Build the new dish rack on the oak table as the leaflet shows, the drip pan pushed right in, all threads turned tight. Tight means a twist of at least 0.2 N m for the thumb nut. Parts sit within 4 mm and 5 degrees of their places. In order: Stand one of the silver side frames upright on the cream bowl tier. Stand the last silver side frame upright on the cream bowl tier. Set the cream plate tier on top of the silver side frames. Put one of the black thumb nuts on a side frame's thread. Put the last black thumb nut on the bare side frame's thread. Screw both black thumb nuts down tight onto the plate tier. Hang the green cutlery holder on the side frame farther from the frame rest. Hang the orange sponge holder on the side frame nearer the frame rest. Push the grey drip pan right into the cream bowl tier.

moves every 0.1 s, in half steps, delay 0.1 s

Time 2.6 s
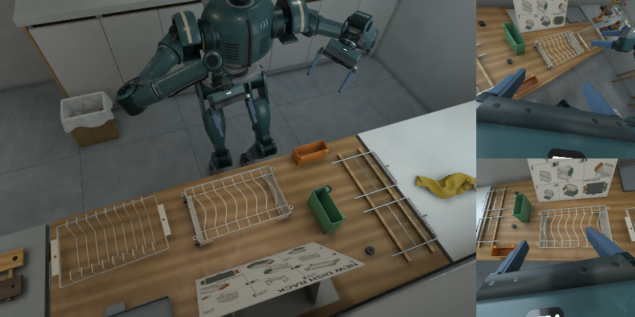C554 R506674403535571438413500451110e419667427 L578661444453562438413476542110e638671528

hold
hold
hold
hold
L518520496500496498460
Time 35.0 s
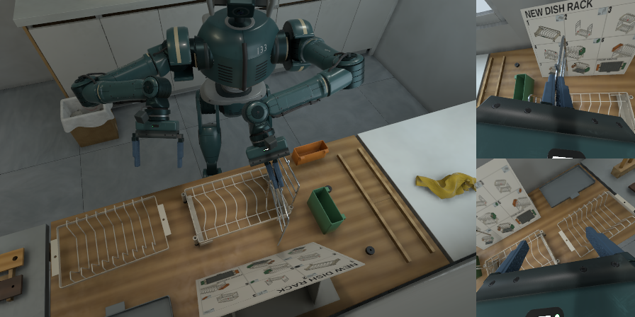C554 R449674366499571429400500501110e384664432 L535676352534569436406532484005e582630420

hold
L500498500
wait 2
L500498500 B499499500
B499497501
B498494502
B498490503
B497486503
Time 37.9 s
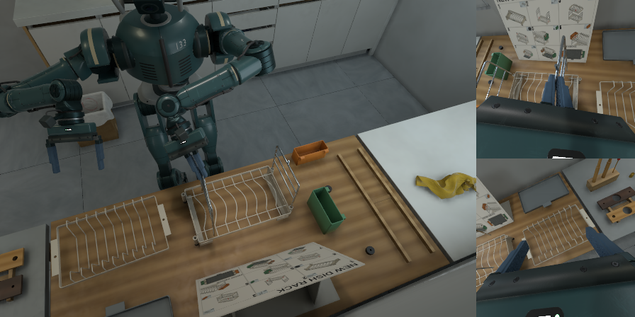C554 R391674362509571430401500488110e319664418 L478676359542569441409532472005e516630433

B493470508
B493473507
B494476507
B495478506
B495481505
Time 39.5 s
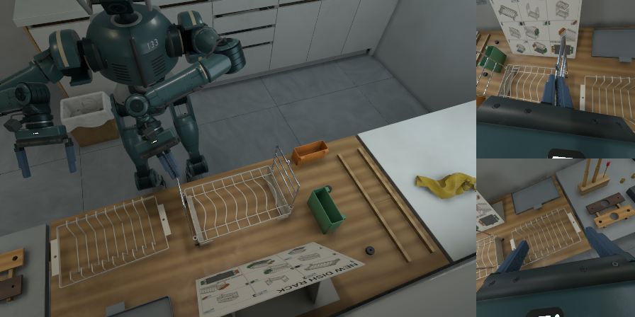C554 R375674359511571430401500484110e301664412 L462676359544569443410532469005e497630435

L506514502498500498500
L504518502
L502520500
L502518500
L500512500
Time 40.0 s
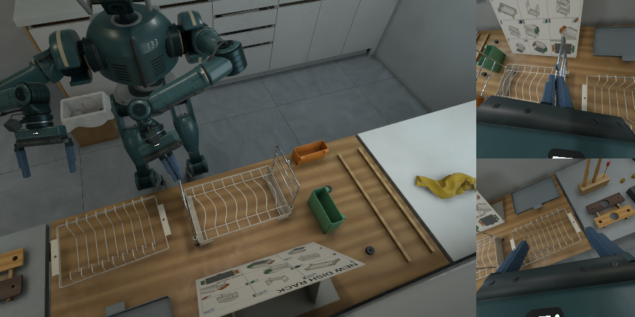C554 R375674359511571430401500484110e301664412 L463681359545568442411532469005e498632434

hold
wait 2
L500500500
L500504500
L500508500
L500510500500500502500
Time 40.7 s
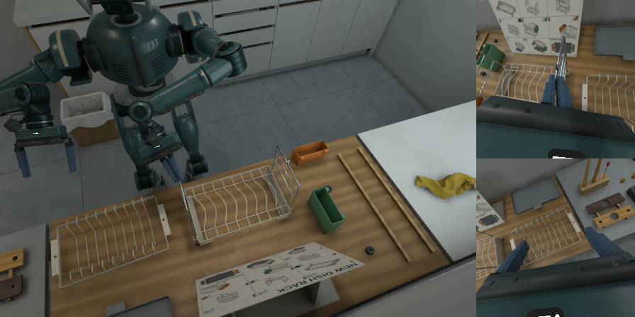C554 R375674359511571430401500484110e301664412 L463682359545568442411532469005e498633434

L500510500
L500510500
L500512500
L500512500
L500512500
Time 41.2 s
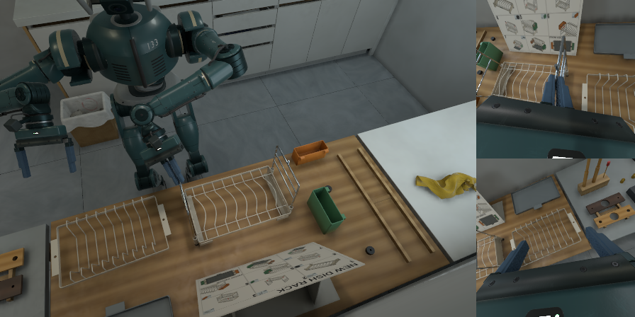C554 R375674359511571430401500484110e301664412 L463685359544569442410532469005e499635434

L500510502
L500510502
L500510500
L500510500
L500510500
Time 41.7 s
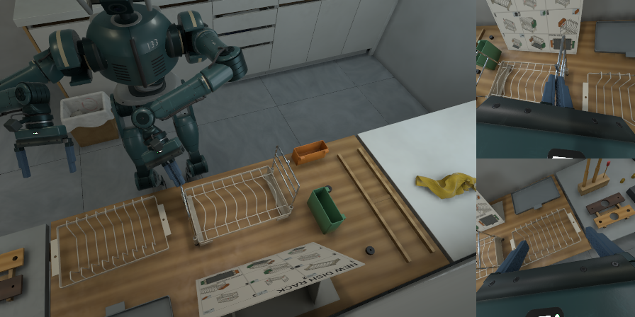C554 R375674359511571430401500484110e301664412 L464688359544569442410532469005e499636433

L500510500
L500512500
L500512500
L498510500
L498510500
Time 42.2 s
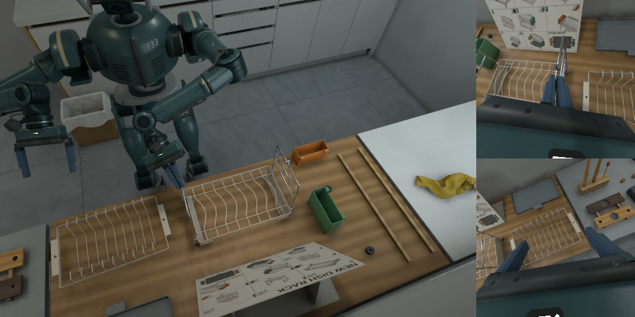C554 R375674359511571430401500484110e301664412 L464691359544569442410532469005e499638433

L500510500
L500510500
L498510502500500498500
L498510500
L498510500
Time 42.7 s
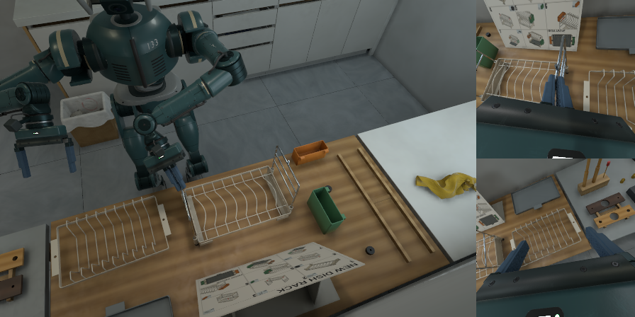C554 R375674359511571430401500484110e301664412 L463694359545568442411532468005e498639432

hold
L500504500
hold
hold
L500500500
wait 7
L500500500500500500521
hold
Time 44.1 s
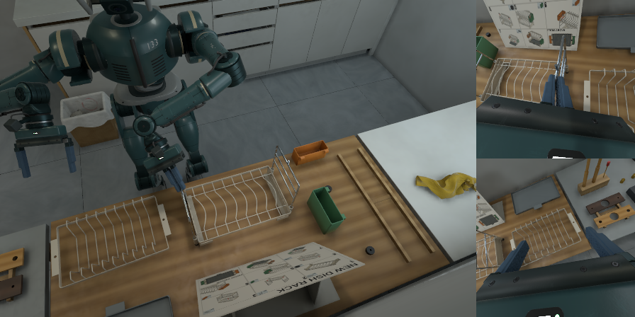C554 R375674359511571430401500484110e301664412 L463695359545568442411532469005e498640432

hold
hold
hold
hold
R492522490500498500460 L494490510
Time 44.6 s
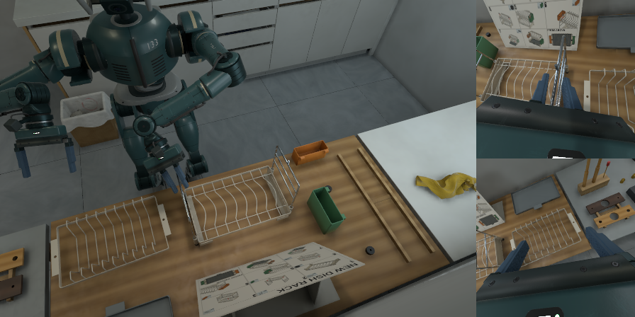C554 R375674359511571430401500484110e301664412 L463695359545568442411532469026e498640432

R483548480502496500460 L485480520
R473566471504494500460 L475472527
R471578467504492500460 L467472529500500502518
R469584463504492500460 L457480523500498508500
R467586463506490502462 L448496515500498512500
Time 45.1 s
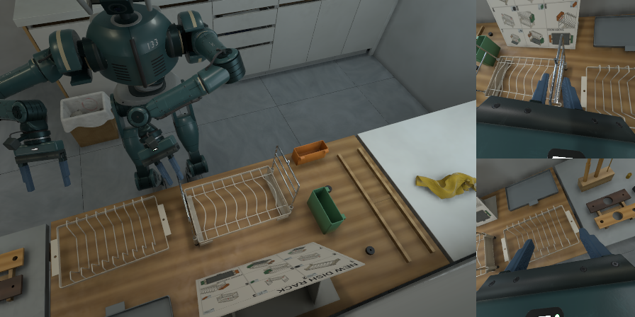C554 R370687353514572432402500480082e295665419 L458690365545568442411532469029e497636432

R467586463506488502500 L440522506500498514500
R469586461506486500500 L436546500500496518500
R471584459506488500500 L444568497499496520500
R473584459506490502500 L458582495499498520500
R475578459504490502500 L472592497499498520500
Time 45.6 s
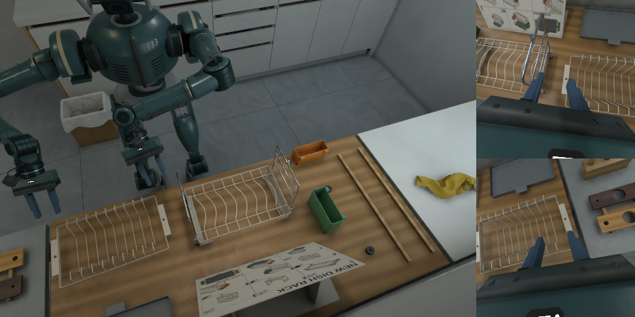C554 R361713341521577439405501469044e293668424 L442700366535575443408517466044e489646427

R477572461504492502500 L480596497500498518500
R483558468504494500500 L488592498500498516500e498548496
R489542476502496500500e510510488 L496584498498498514500e504544500
R496522488 L500566498498498512500
L502550498500498510500
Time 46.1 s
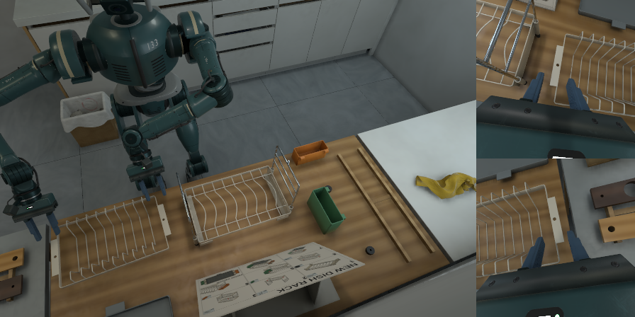C554 R356729333524579443407501463044e296672421 L438724365525578443407503463044e489659426

L502526498
L500508500
hold
hold
R502510492500498502500 L502508492
R504520486 L504518482
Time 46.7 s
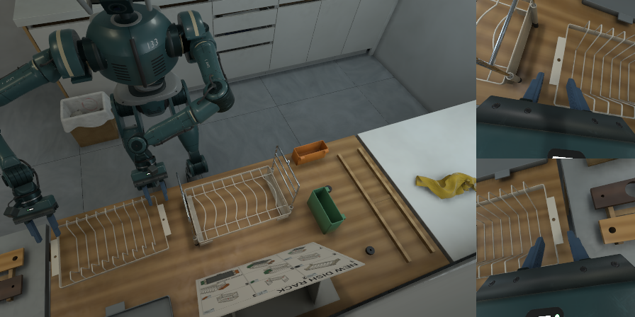C554 R356729333524578443407501463044e296672421 L438729365523579443407499462044e490662427

R507528480 L507526478
R507530480 L509528476
R509530480 L509528478
R509528480 L509526480
R506524484 L506522484
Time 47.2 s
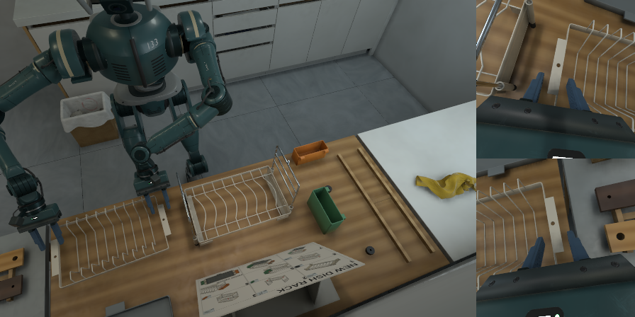C554 R358736328524579443407500462044e300677417 L440736359523579443407500462044e488666426

R504518488 L504516486
R502510494 L502508492
L500504498
hold
hold
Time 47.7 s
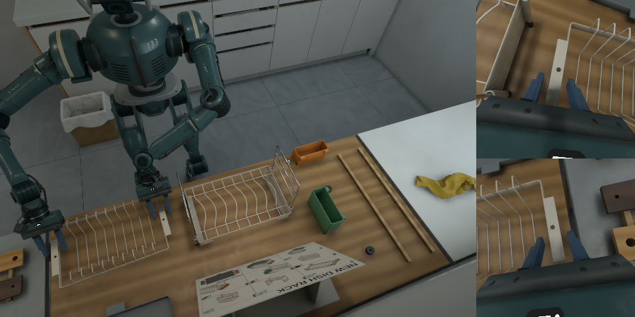C554 R359740325524579443407500462044e302679415 L441740357523579443407500462044e486668426

R498500498500500500460 L500498500500500500460
R500500498500500500460 L500498500500500500460
R500498500500500500460 L502500500500500500460
hold
L500500500
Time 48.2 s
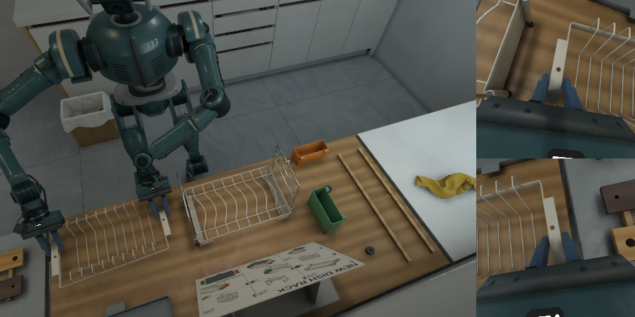C554 R359740325523579443407500462021e302679415 L441740357523579443407500462021e487668426

R500500500
hold
hold
R500482500 L500482500
R500462500 L500464500
R500444500 L500446500
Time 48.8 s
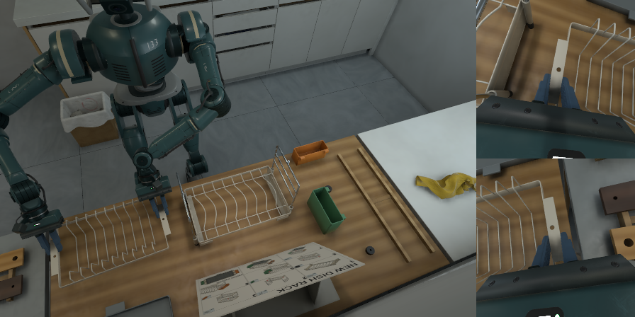C554 R359736325523579443407500462020e302678415 L441736357522579444407500462021e487666426

R500438500 L500438500
R500432500 L500432500
R500430500 L500432500e510456500
R500432500 L500432502
R502430500 L502430500
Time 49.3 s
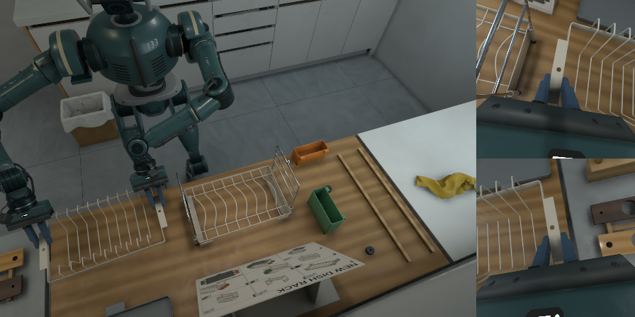C554 R359720325523579443407500462020e300674415 L441720357522579443407499463021e490658427

R504426500 L506424500
R510418502 L512418502
R518414506 L520414507
R528412509e510476482 L530412511
R542414513e519482476 L542414513
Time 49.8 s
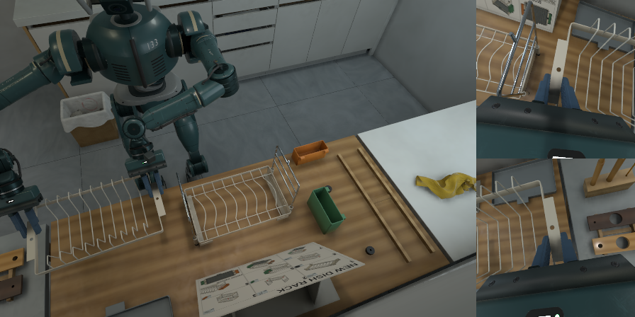C554 R363697326523579443407500462020e301668412 L445696358522579443407499463021e495645430

R550420517e527488471 L554420515
R561432522e535490465 L566432520
R571440524e541488461 L573442522500500500500
R579452526e547488459 L583452524
R585464528500500500500e551488459 L589464526500500500500
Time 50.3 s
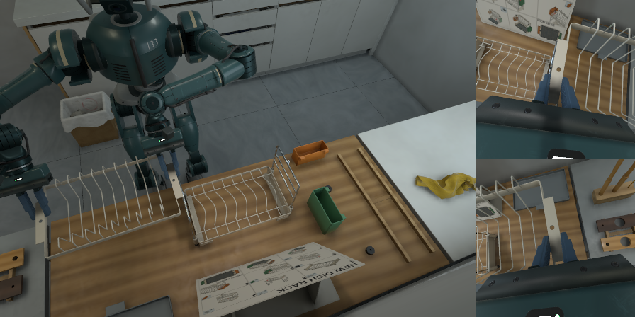C554 R381679332522579443407500463020e311665403 L463678364521579443407499464021e511636440

R589478530e555494461 L593478526
R591488530 L595488526500500500500
R593494530 L597494528500500498500
R593498532 L597498528
R595500532500500498500 L599500529e550512567
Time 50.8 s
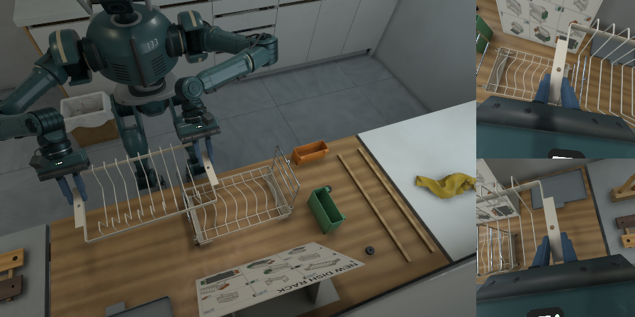C554 R403675340522579443407500464020e324664394 L486675370520579442406498465021e525637453

R595502532 L599500529502500498500e544508569
R595502532 L597502528
R593500530498500500500 L597500528500500498500
R595500532 L597502528
R595500532 L597500528
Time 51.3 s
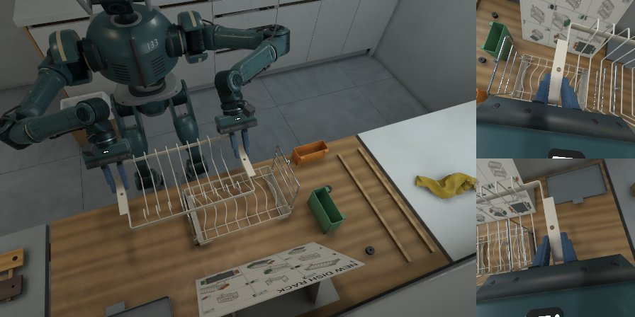C554 R431675350521579442406500466020e351662387 L514675379520579441406498466021e539643476

R593502532 L597500528
R591504530 L593502528
R583510528500498500500 L587508526500500498500
R573518526 L577516522e507510536
R560528520 L562526518e505508530
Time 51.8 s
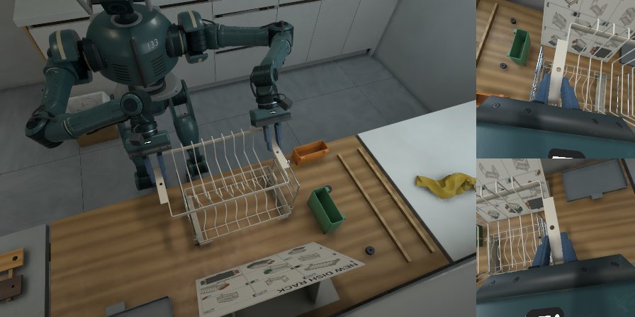C554 R452676357520579442406500466020e369660387 L536676386519579441406498467021e543647488

R544536515500498498500 L548532513
R528540509 L532538507
R518540504 L520538505
R508534502500498500500 L510532502
R502528502 L504524500
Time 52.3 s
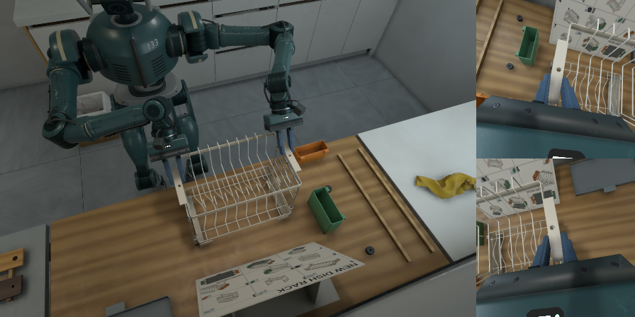C554 R462686360521579442406500467020e378664389 L546686389519579441405499467021e544651495

R498516500 L500514500
hold
L500500498
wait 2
R498506498 L500502498
R498510498 L500506496
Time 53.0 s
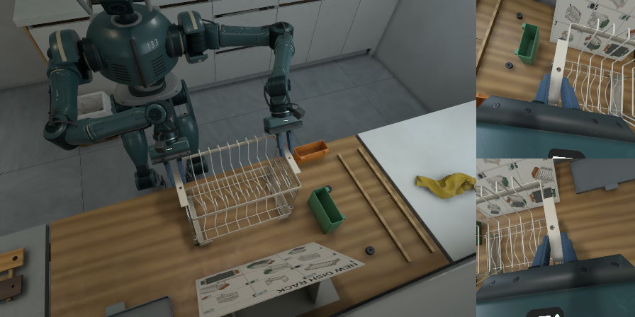C554 R462688360520579442406500467020e378665389 L546688389519579441406499467021e544651495

R498512496 L500510496
R500512498 L502510496
R500514498 L500510498
R498514498 L500510498
R498512498498498500500 L500510498
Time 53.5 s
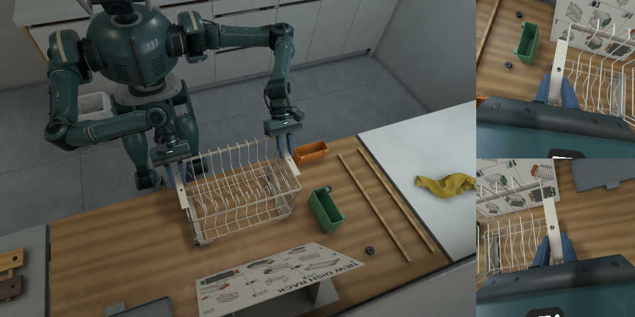C554 R462691360521579442406500466020e378667389 L546691388520579441406499467021e544652494

R498512500 L500510498
R498512500 L500510500
R500512500 L502510500
R500512500 L502510500
R500514500 L502510500
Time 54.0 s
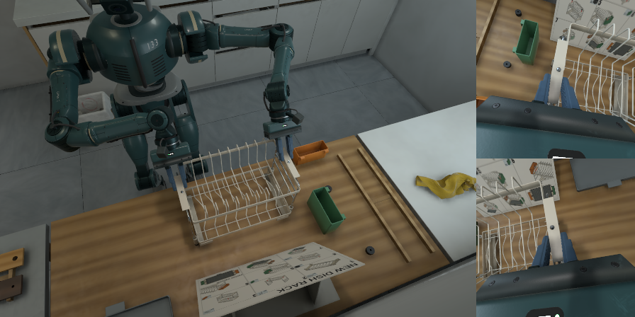C554 R462693360521579442406500467020e377668389 L546693388520578441406499467021e544653495

R500512500 L502510500
R498512500 L500510500
hold
hold
hold
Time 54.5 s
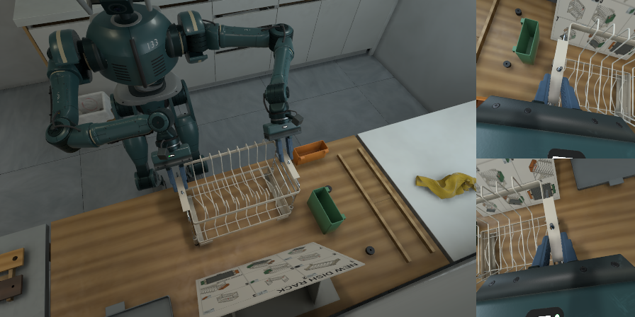C554 R462695360521578442406501467020e377669390 L546695388520578441406499467021e544653495

L500500500500500500500
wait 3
R498504498500498500523 L500500500500500500523
hold
L498500498
hold
hold
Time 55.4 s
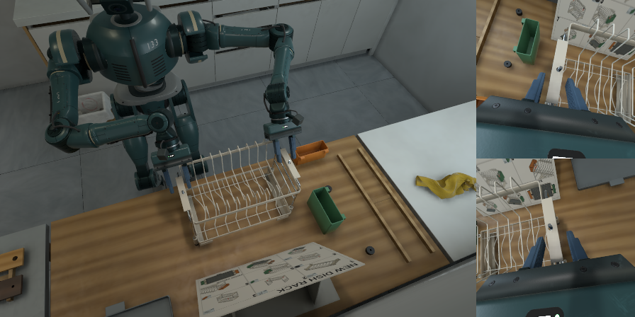C554 R462696360522578442406501466043e377669389 L547695388520578441406499467044e544653495

hold
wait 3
R496486510 L496488510
R491470522 L493476520500498500500
R483458528 L495464530500496500500
R473456527500502502500 L503462538500496498504
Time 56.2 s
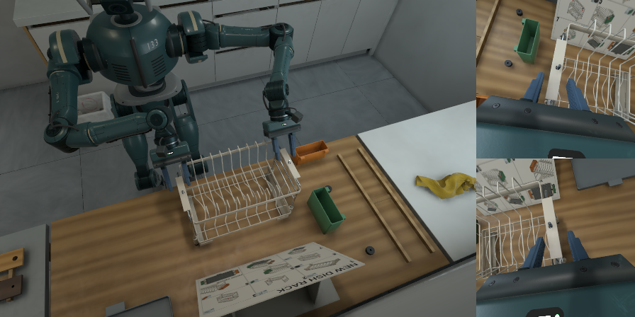C554 R461693362522578442406501466043e376668389 L546693390520578441406499467044e544653497

R456458517498504502500 L523468543498492498500
R436460506498504500500e448476489 L547482545496486498500
R416464498498504498500e424470488 L569502544494482498500
R404468492498506498500e410474492 L579524538492478496500
R398474489496506500500 L577548528492476496500
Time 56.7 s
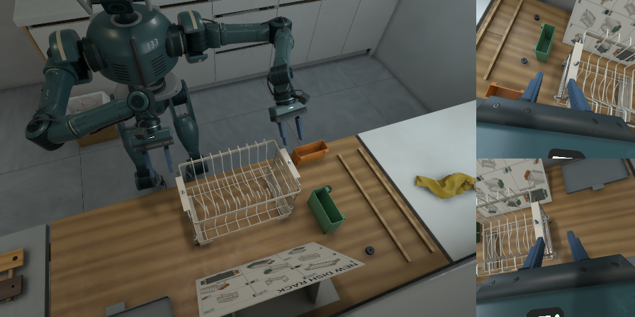C554 R444681365520577440405500469043e360661386 L557687403529575441411500455048e544655510

R398476489496506500500 L572566516492474496500
R396480489496508500500 L560580502492474496500
R394484489496508500500 L548588491494478494500
R394490489496508500500 L540594483494480494500
R394494489496510500500 L537594479494482496500
